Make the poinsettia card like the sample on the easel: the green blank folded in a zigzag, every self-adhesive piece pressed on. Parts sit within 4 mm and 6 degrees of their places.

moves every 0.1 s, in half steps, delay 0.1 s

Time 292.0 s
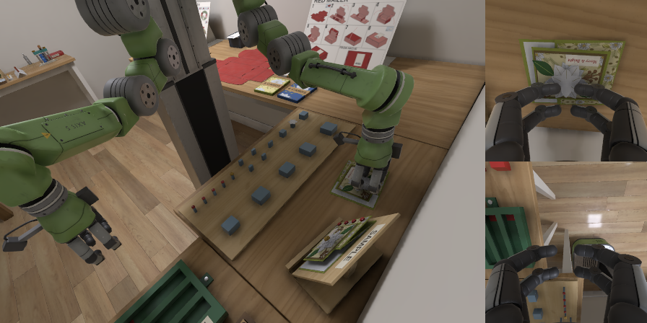C542 R406602311502600503429500571022t518481631i518519630m482519631r482481630e419556384 L558625349507600495562500579015t518517631i518486630m482486631r482514631e520562422

Lt500499499i500502499m500503499r500497499
Li500501500m500501500r500499500
Lt500499500i500502499m500502499r500498499
L499500503t500499501i500499501m500498501r500502501
hold
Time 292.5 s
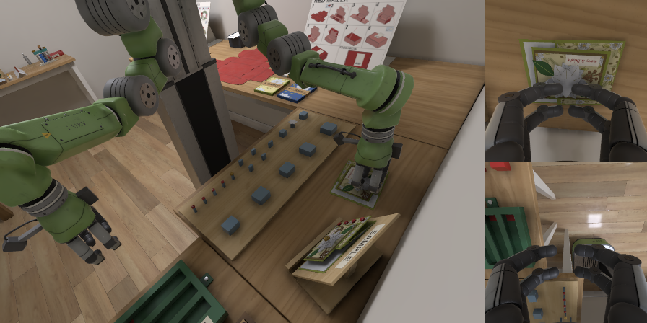C542 R406601311502600503429500571022t518481631i518519630m482519631r482481630e419556384 L558625349507600495562500579010t518514630i518488630m482489630r482511630e520562422

hold
hold
L501504502
L499510503
L497514504
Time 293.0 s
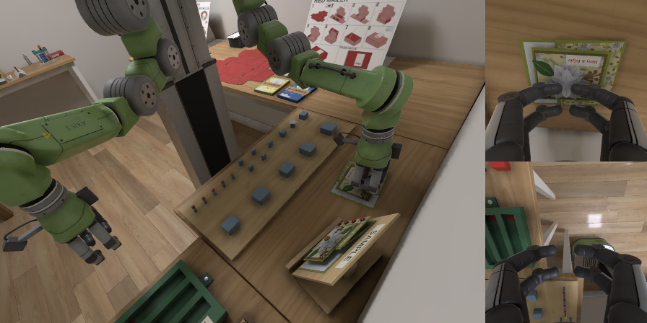C542 R406601311502600503429500571022t518481631i518519630m482519631r482481630e419556384 L558625348507600495562500578010t519514631i518487630m482487631r482513631e520562422

L497514504
L498516505
L496518506t500500501
L496518506500500500500t500500502
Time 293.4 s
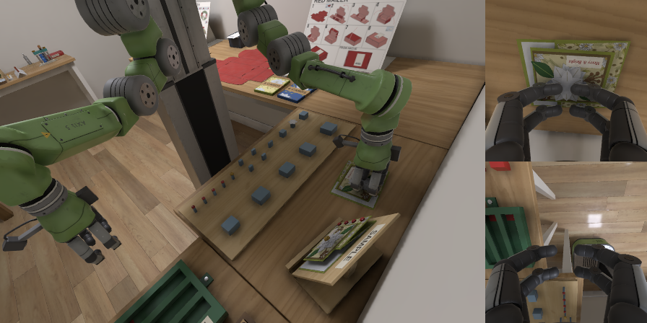C542 R406601311503600502429500571022t518481631i518519630m482519631r482481630e419556384 L558627348507600494562500579009t518513629i518487629m482487631r482513631e520562421

L496518506i500499502
Li500499503
Lt500500503
hold
L498514505t500501504
L498508505i500499504
L500504504
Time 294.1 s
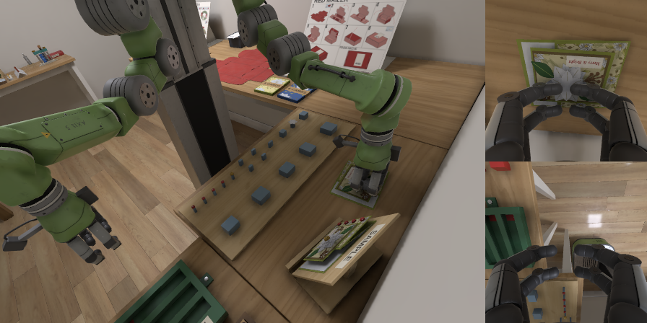C542 R406601311503600502429500571022t518481631i518519630m482519631r482481630e419556383 L557627348506600494562500579009t518512630i518487630m482487631r482513631e520562421

L500500504
L500496504t500502503i500498502
L502490504t500504502i500496502m500498500r500502500
L501476502t500511501i500489501m500492500r500508500
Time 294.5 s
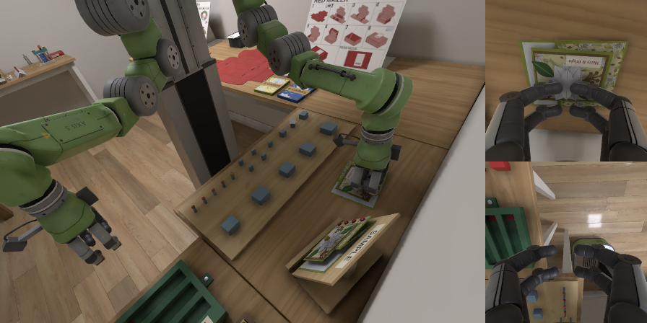C542 R406602311502600503429500571022t518481631i518519630m482519631r482481630e419556384 L557626348506600495562500578009t519512632i518488632m482487631r482513631e520562422

L497462508t500511500i500491499m500491500r500509500
L486458534500494500500t500506498i500494498
L475464562501490502500i500498498
L466476582501488502500t500499498
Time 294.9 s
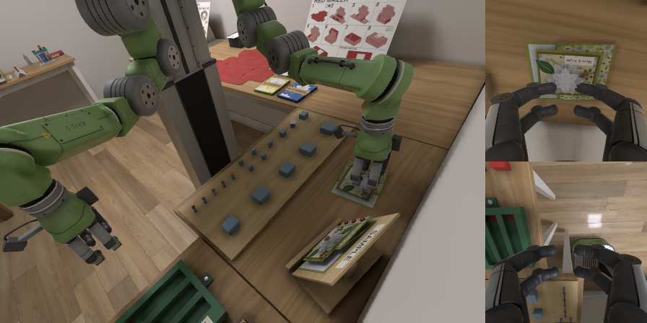C542 R406602311502600503429500571022t518481631i518519630m482519631r482481630e419556384 L556619351507600494561500580028t519523633i518478632m482479631r482521631e519562424

L460488594501486502500e465534576
L458496599502484504500e464536579
Re500502500 L458498599502484504500e464524579
L460498599504484503500
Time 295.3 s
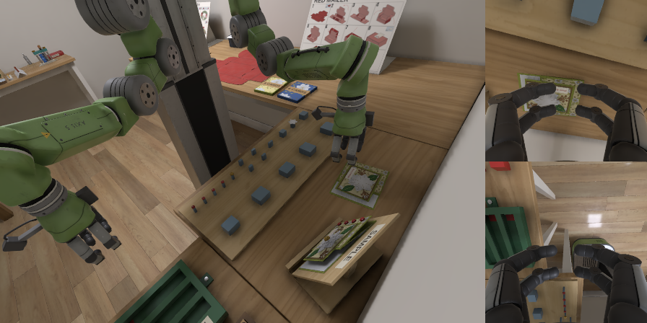C542 R406601311503600503429500571022t518481631i518519630m482519631r482481630e419556384 L548616370506600495552501585028t518522631i518478631m482478631r482522631e511569441

L460498599504484503500
L458498599504484503500
L458496599504484503500
L458496599502484504500
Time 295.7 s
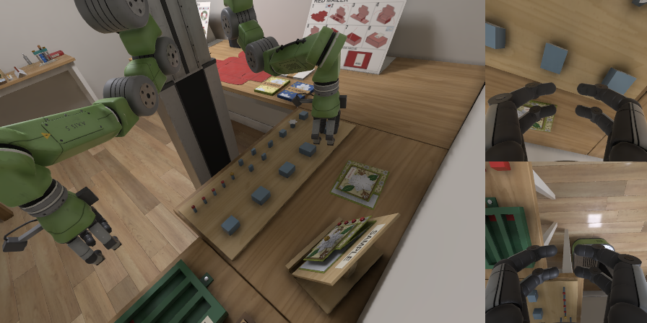C542 R406602311503600503429500571022t518481631i518519630m482519631r482481630e419556383 L540615390506600496542501591028t518522631i518478631m482478631r482522631e502572460

L460498599502486504500
L459498597504486503500
L461498591504486503500e457496575
L470498573502488504500e467496559
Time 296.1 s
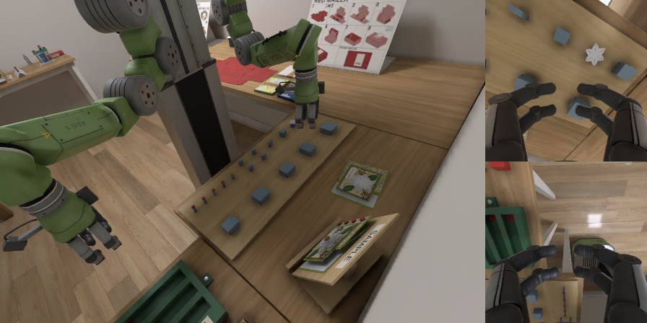C542 R406601311502600503429500571022t518481631i518519630m482519631r482481630e419556383 L531614411505600497532501595028t518522631i518478631m482478631r482522631e492570479

L479500551502492504500
L489500528
L498502510503498501500
hold
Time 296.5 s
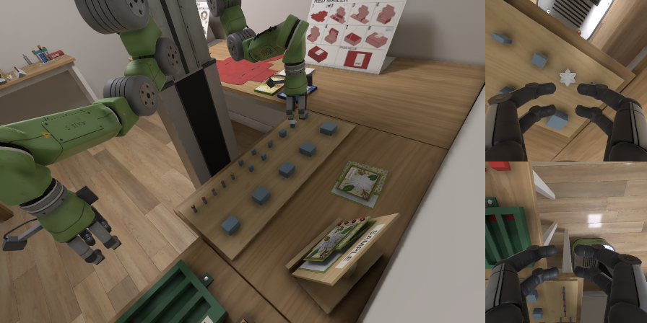C542 R406601311503600502429500571022t518481631i518519630m482519631r482481630e419557383 L526613422503600498526501596028t518522631i518478631m482478631r482522631e487570488

hold
hold
hold
L499500503
L499502503
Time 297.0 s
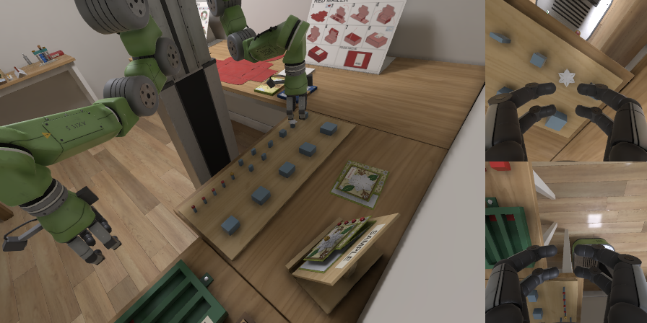C542 R406601311502600502429500571022t518481631i518519630m482519631r482481630e419557383 L526614422503600499526500597028t518522631i518478631m482478631r482522631e487569488

hold
hold
hold
L501516502
L501532502
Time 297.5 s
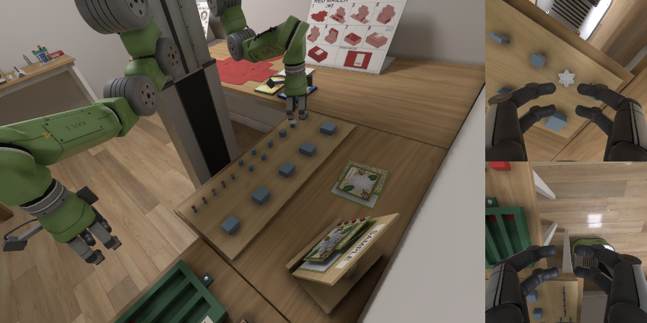C542 R406601311502600502429500571022t518481631i518519630m482519631r482481630e419557383 L526614422503600499526500597028t518522631i518478631m482478631r482522631e487570488

L501536502
L501532502
L501520502
hold
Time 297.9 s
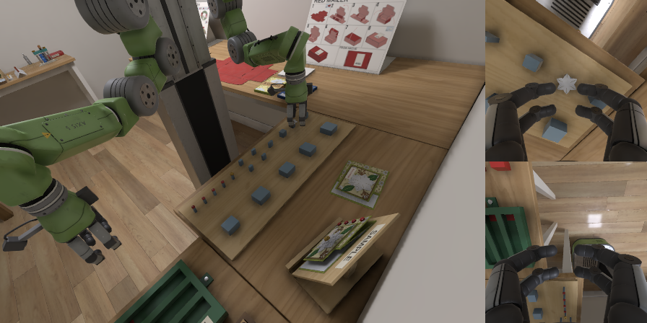C542 R406601311502600502429500571022t518481631i518519630m482519631r482481630e419557383 L526621423503600499526500597028t518522631i518478631m482478631r482522631e486573489

L499500503
Lt500497500i500503500m500503500r500497500
Lt500494500i500505500m500505500r500495500
Li500505500m500505500r500495500
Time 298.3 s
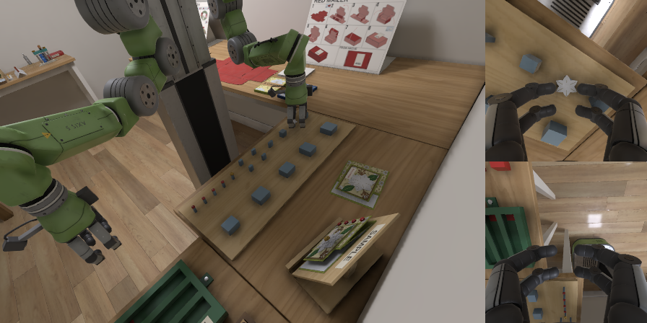C542 R406601311502600502429500571022t518481631i518519630m482519631r482481630e419557383 L526622422503600499526500597027t518522631i518478631m482478631r482522631e486573489

Li500505500m500505500r500495500
Lt500502500i500502500m500502500r500498500
Lt500501499i500503499m500502499r500498499
Li500502498
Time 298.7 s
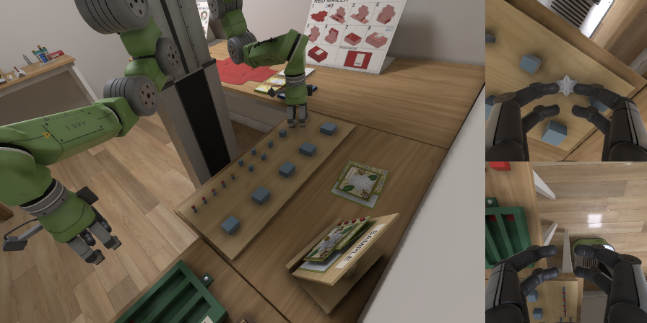C542 R406601311502600502429500571022t518481631i518519630m482519631r482481630e419557383 L526622422503600499526500597018t518517631i518483631m482484631r482516631e486573489

Lt500498499i500504498m500503498r500497498
Lr500498499
hold
Lm500501500r500499500
Lr500499500
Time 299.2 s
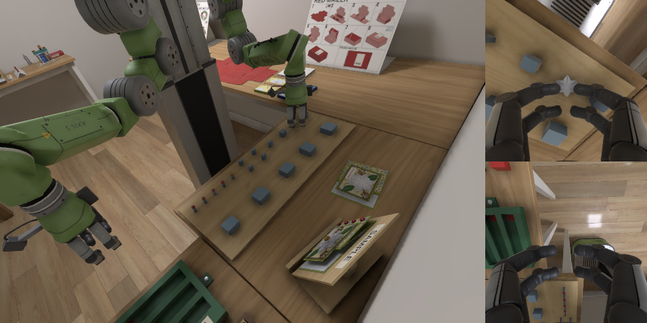C542 R406601311502600503429500571022t518481631i518519630m482519631r482481630e419557383 L526622422503600499526500597016t518517630i518485630m482486629r482514629e486573489

L501498502i500503499
L501496502t500498500m500501500r500499500
L501494502i500503499r500499500
L501492502i500503499
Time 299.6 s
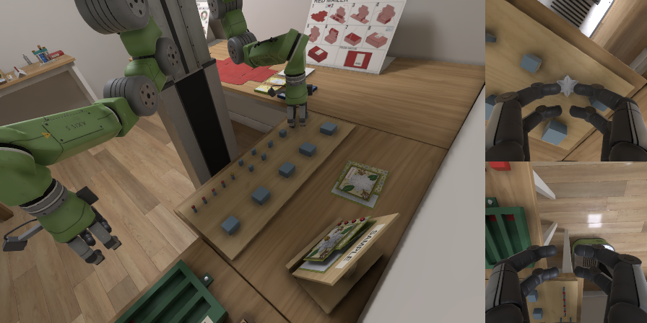C542 R406601311502600502429500571022t518481631i518519630m482519631r482481630e419557383 L526621422503600499526500597016t518517630i518485630m482487629r482513629e486573489

L504480494500498500500i500504499m500501500r500499500
L508470480
L524478450500498500500
L538492420500496500500
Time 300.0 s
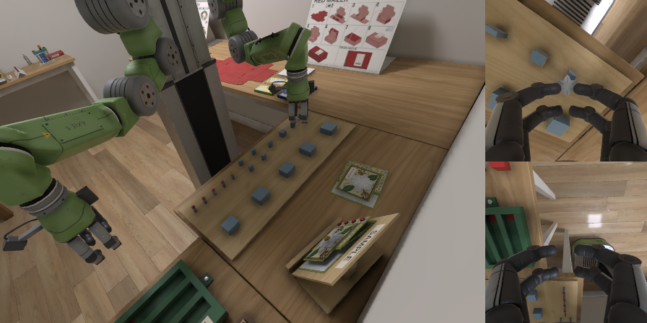C542 R406601311503600502429500571022t518481631i518519630m482519631r482481630e419557383 L528617419503600499525500597015t518517631i518485631m482488629r482512629e488571486

L545500403500494500500
L545500399
L546500400497496499500
L546500400497494499500e549496406
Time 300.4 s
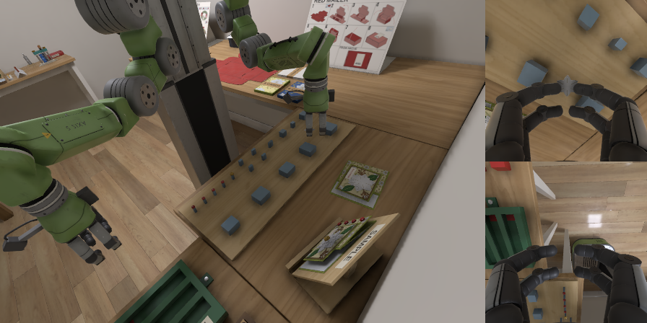C542 R406601311502600502429500571022t518481631i518519630m482519631r482481630e419557383 L537617398503600500522499598015t518517631i518485631m482488629r482512629e498571467

Re499500498 L544500401497494499500e549494406
L546498400497496499500
L546498400497496499500
L546500400497494499500
